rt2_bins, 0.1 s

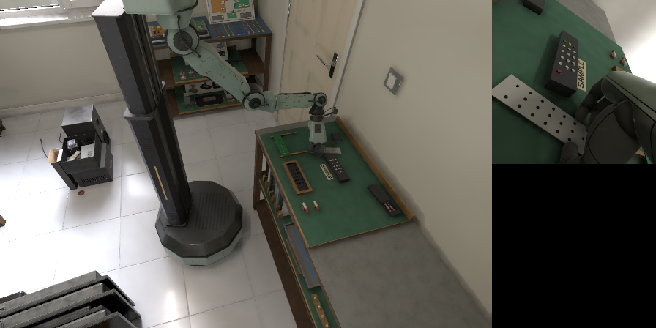R 677 33 19, 0 0 -100, -1 -100 0, 21, tips 22 28 129, 23 83 130, 8 52 89, -13 49 80. Camera 334 -1015 1087, -1 66 -75, 100 3 0

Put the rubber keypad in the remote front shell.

0 128 128 128 128 128 128 218 128 128 128 128 127 127 128 128 127 128 128 127
